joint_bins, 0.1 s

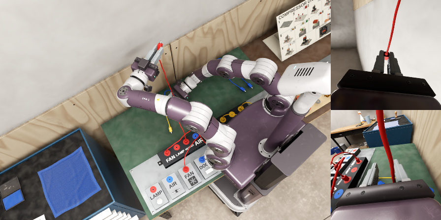R joints -20 44 57 48 -80 -66 -149, 463 173 132, 1 96 -27, 100 -1 0, 44. L joints 27 2 21 80 -91 -97 77, 469 147 626, 33 -94 1, 94 33 -1, 15. Torso joints 793. Base. Camera -119 465 1554, 37 -17 -91, -64 -76 -12

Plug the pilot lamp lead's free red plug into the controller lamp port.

128 128 128 128 128 128 128 120 128 128 128 128 128 128 128 0 128 128 128 128
